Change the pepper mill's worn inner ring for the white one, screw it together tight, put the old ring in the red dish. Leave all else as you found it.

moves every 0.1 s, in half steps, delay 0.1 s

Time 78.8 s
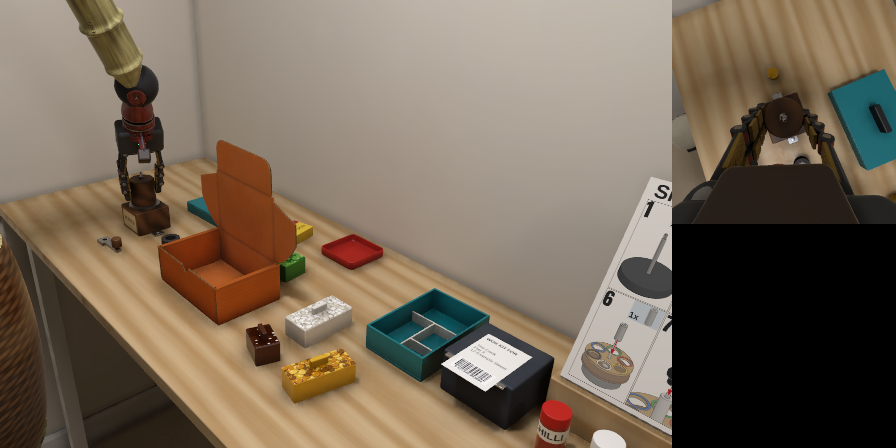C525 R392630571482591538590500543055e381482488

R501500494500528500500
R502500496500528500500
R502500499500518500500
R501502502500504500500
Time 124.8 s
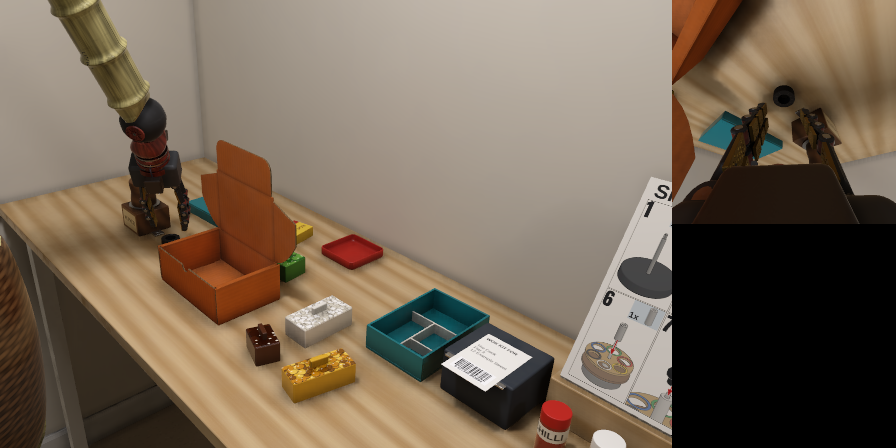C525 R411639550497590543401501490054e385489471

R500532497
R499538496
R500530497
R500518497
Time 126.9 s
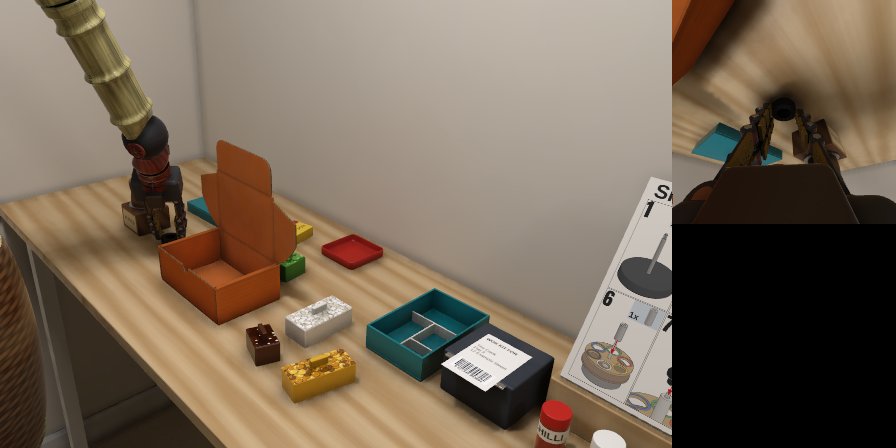C525 R411646550496590543401501490036e386495472

R495402497
R499386506
R506388513
R519394523498504501500
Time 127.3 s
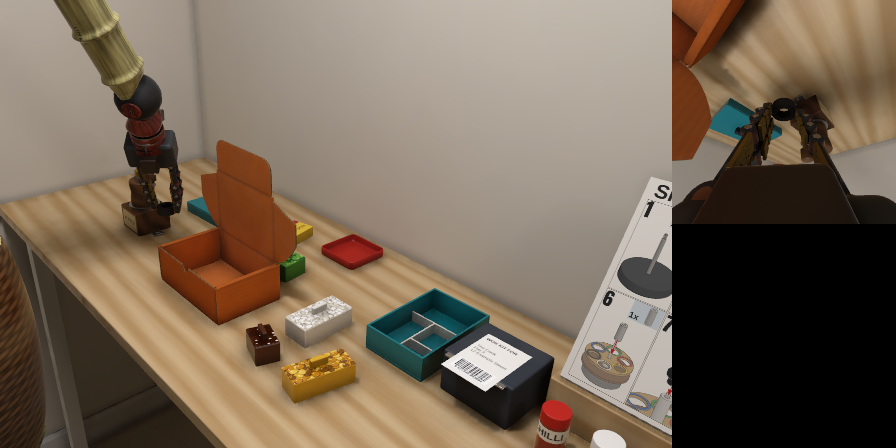C525 R411626550497590544401501490036e383480469

R533400530498510501500
R552408535500514500500e507456502
R568418535500516500500
R584436532500518500500
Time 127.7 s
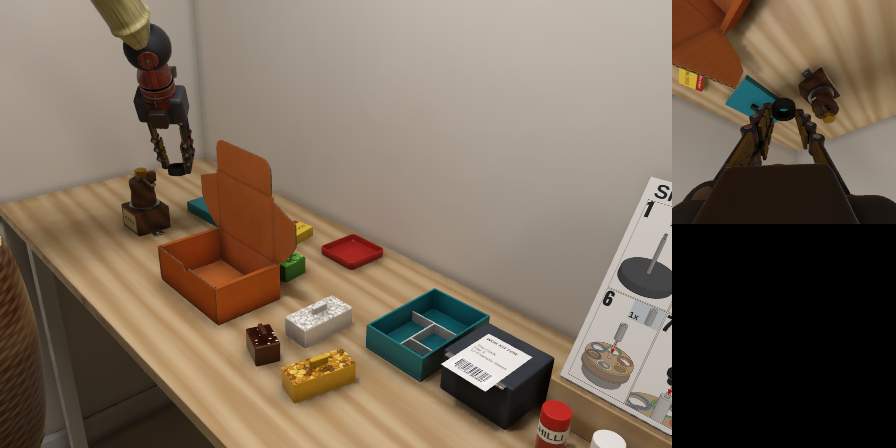C525 R419606557500590543400501497036e383466468

R597456526500520500500
R606478519500520500500
R611492512502520499500
R609508501502522499500
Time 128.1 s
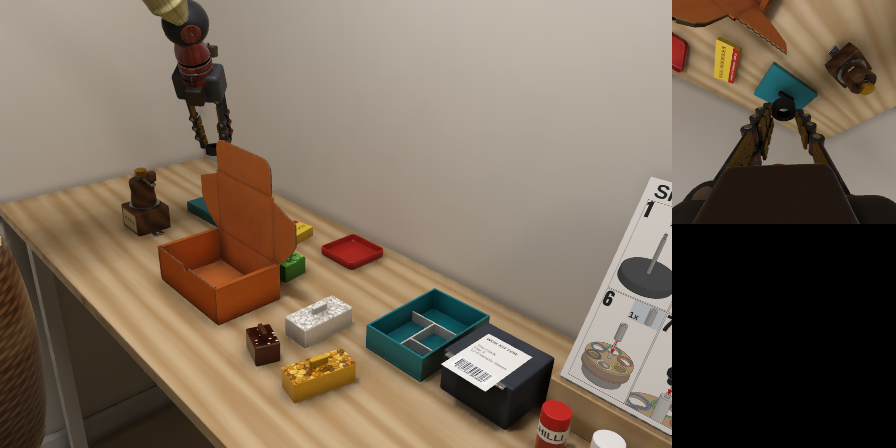C525 R439599563505591542401500511036e390464470

R609518494502522499500
R605528486500522497500
R601534481500524497500
R599540478500524497500
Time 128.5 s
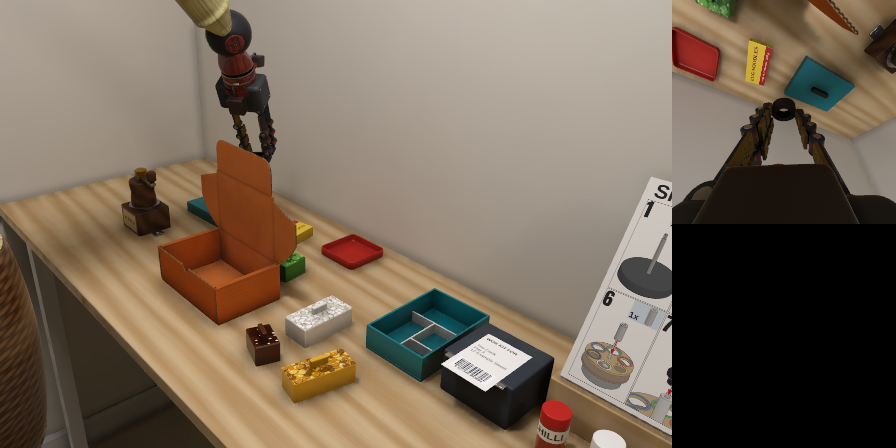C525 R462604562511591541404500527036e401470474

R598544474500522497500
R592550471502522499500
R590550468502522499500
R587554464500520497500
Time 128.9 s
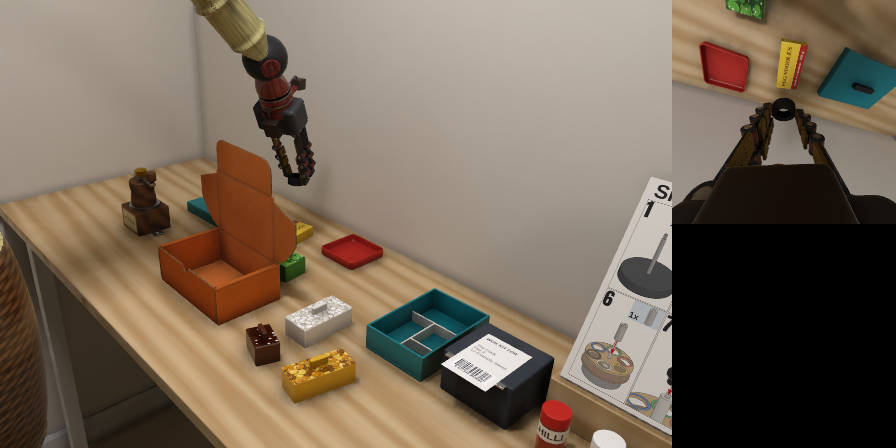C525 R483614557518590539409500542036e413480476

R584556464500520497500
R579560461500518497500
R576558461500516497500
R566554464500514497500
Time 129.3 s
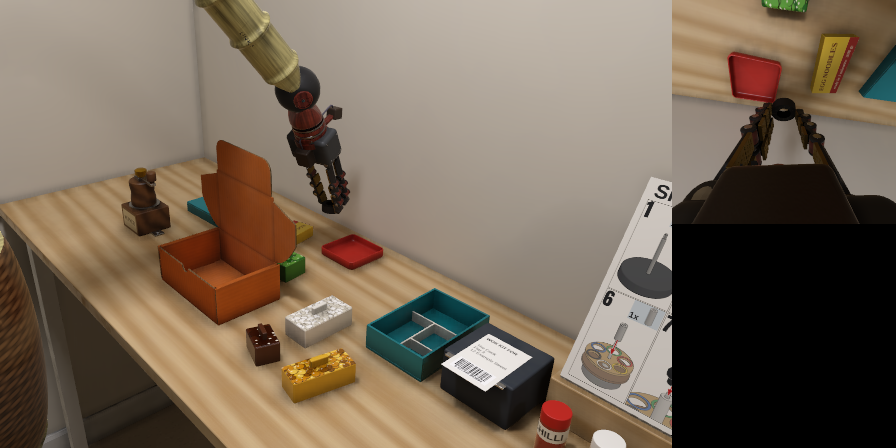C525 R501627550523591536416500554036e424491476

R551544471500512497500
R531528477500508497500
R515512487
R505502493
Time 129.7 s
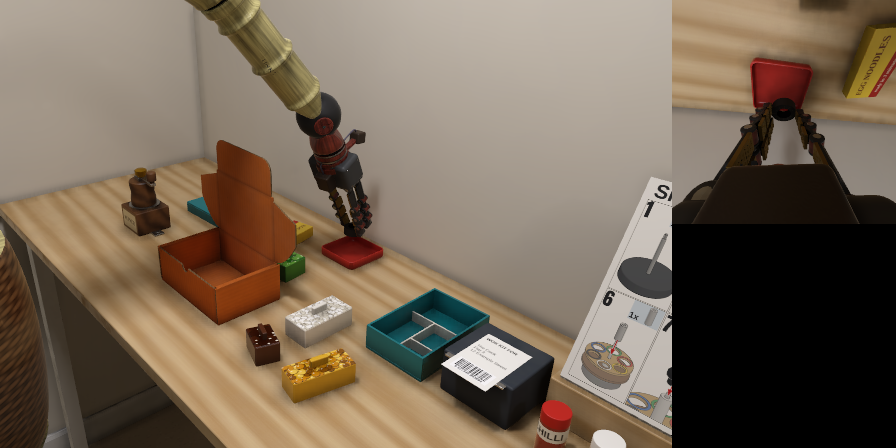C525 R511636545526590534420501559036e431500475

R499500496
hold
R499498498
hold
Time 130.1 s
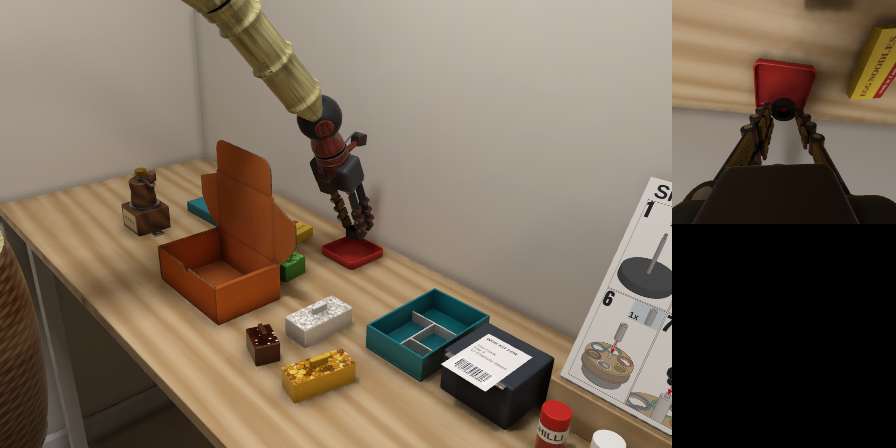C525 R512636544526590534420501559036e432501475

hold
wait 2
R493494498
R492494499
hold
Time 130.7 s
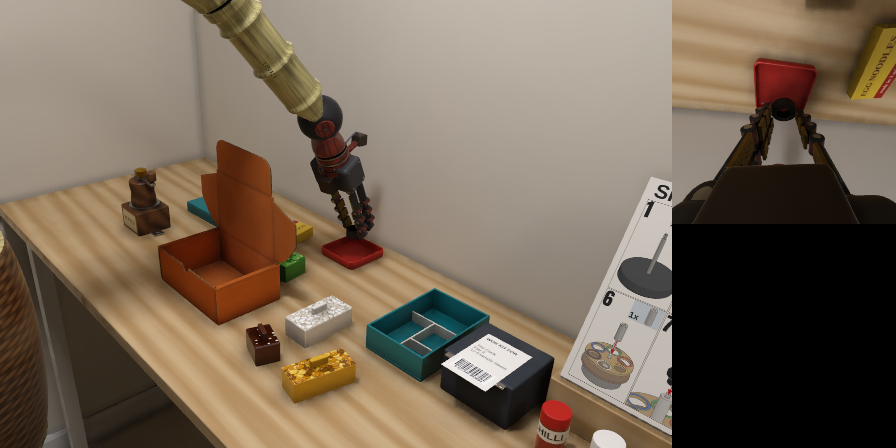C525 R512636544526590534420501559036e432501475

R496496498
hold
hold
R495510491500502500500
R494526487
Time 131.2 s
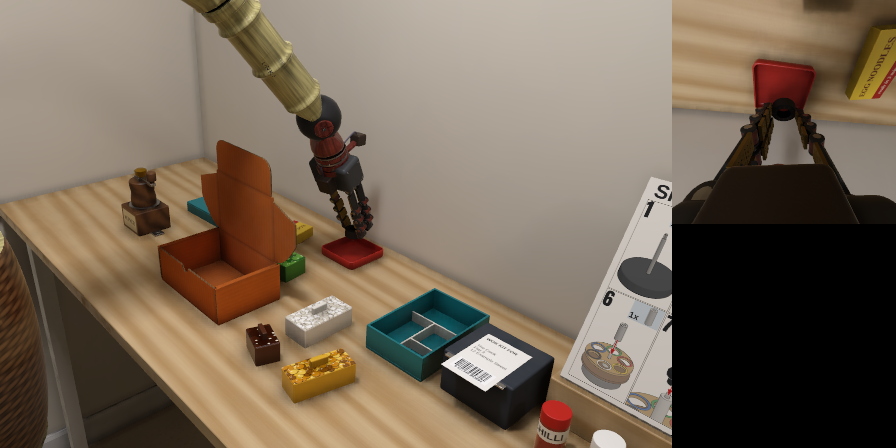C525 R512636544526590534420501560036e432501475

R494538489
R496538495
R497528497
R497516497
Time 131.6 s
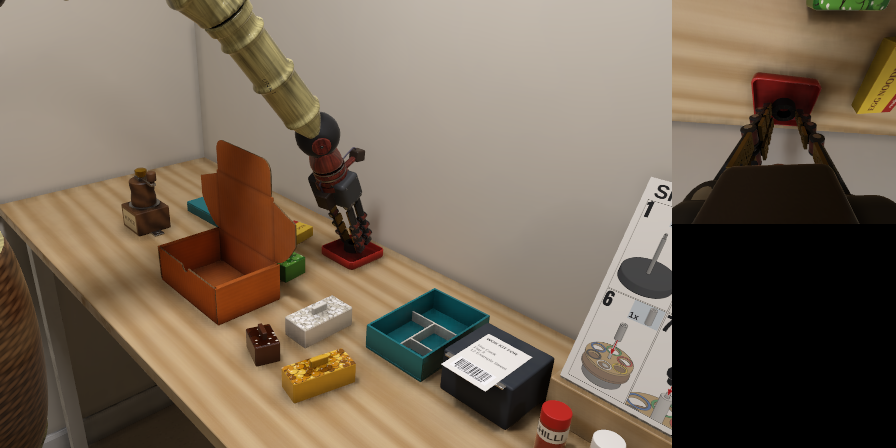C525 R511645543526590534420501560036e433506476

R496506498
R495502497
R496498498
hold
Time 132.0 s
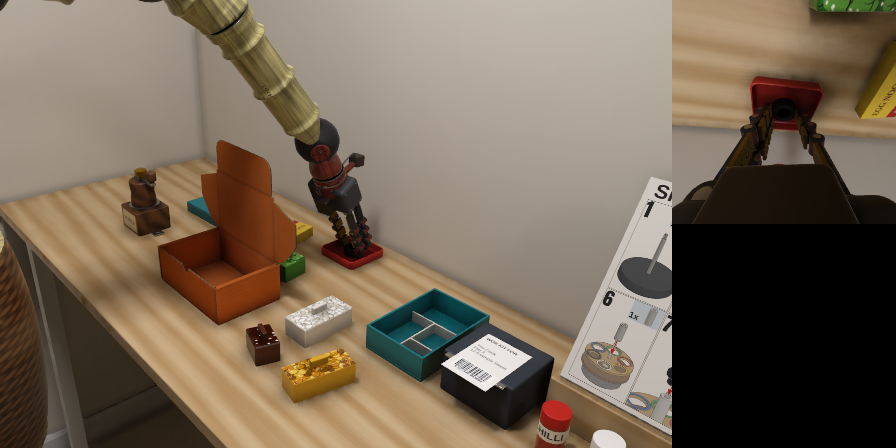C525 R511647543527590534420501560036e434508476

hold
R497500500500500500511
hold
hold
hold
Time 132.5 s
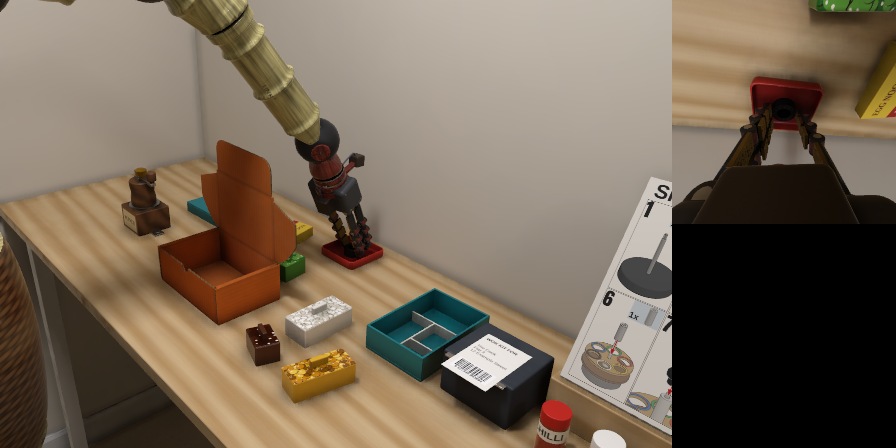C525 R511647543527590533420501560039e434508476

hold
hold
R497482497
R497462497
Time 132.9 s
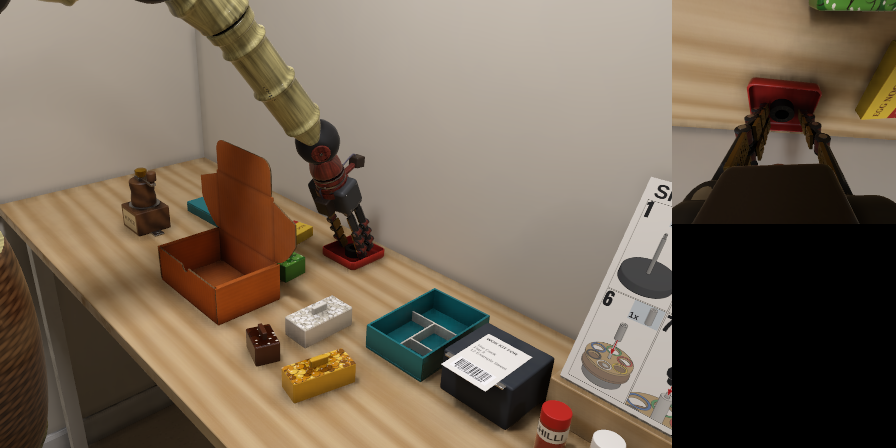C525 R511647543526590534420501560047e434508476

R493434495500500500523
R485414491
R475400482
R460404471
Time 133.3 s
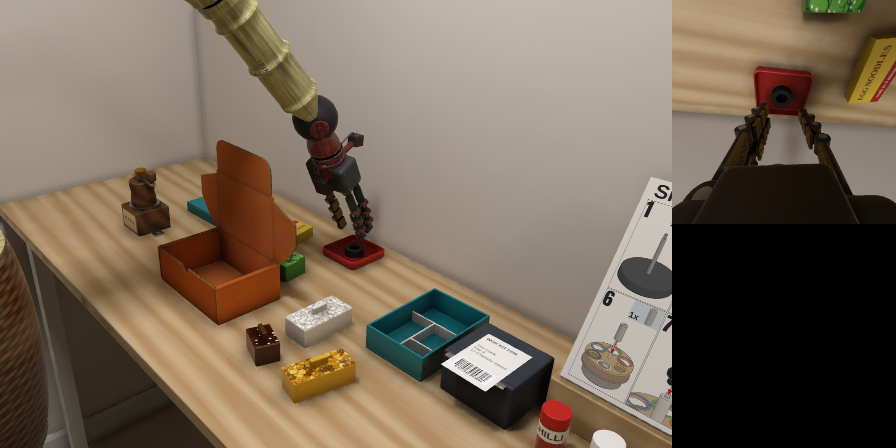C525 R510633542527590534420501560047e431499474

R451418463
R447436461
R455456467
R468474477
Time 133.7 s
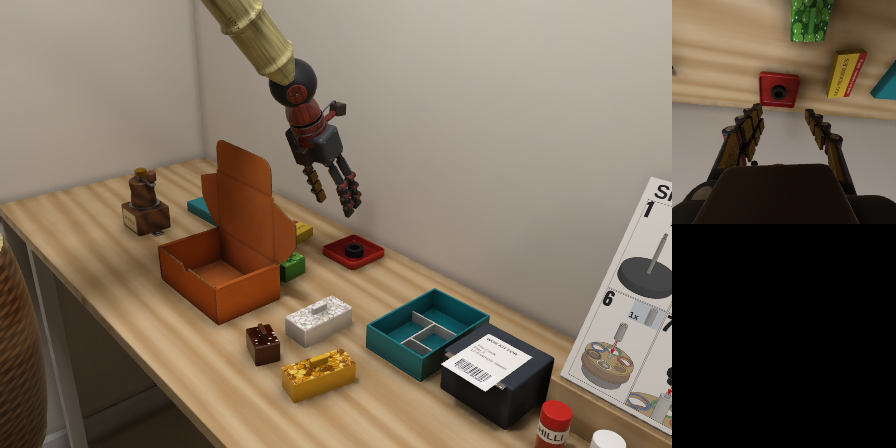C525 R500618534527590534420501560071e422482467

R483486488
hold
hold
hold
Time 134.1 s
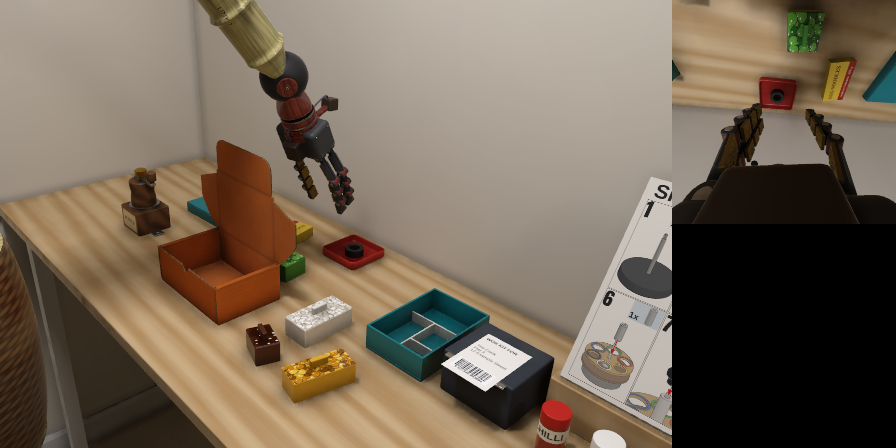C525 R497616532527590534420501560070e419478465

hold
hold
hold
hold
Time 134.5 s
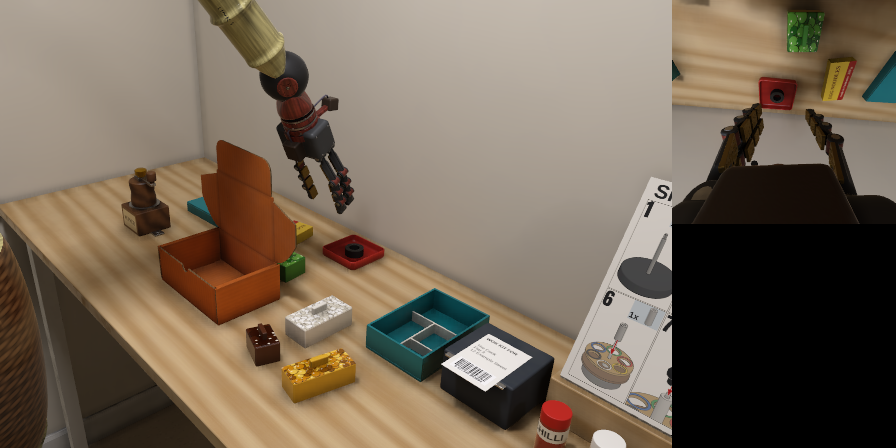C525 R497616532526590533420501560070e419478465

hold
hold
hold
hold
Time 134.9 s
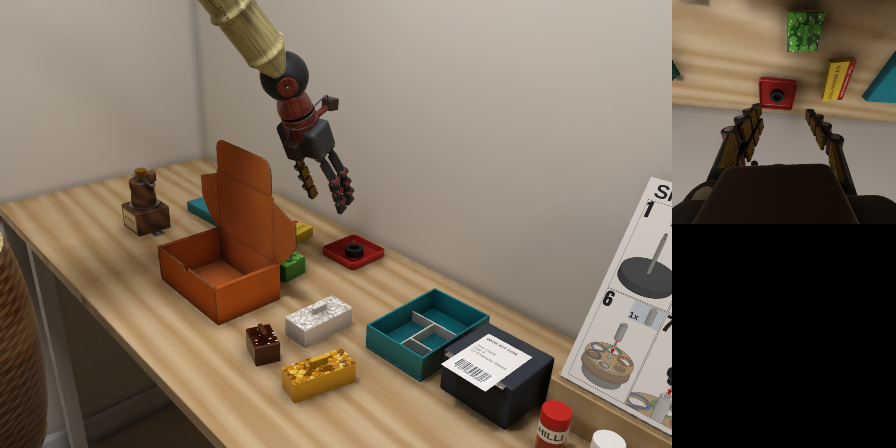C525 R497616532526590533420501560070e419478465

hold
hold
hold
hold
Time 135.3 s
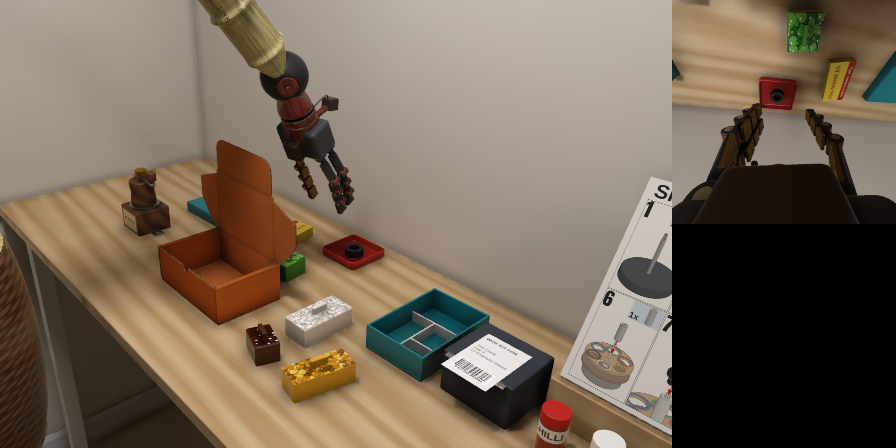C525 R497616532526590533420501560070e419478465

done
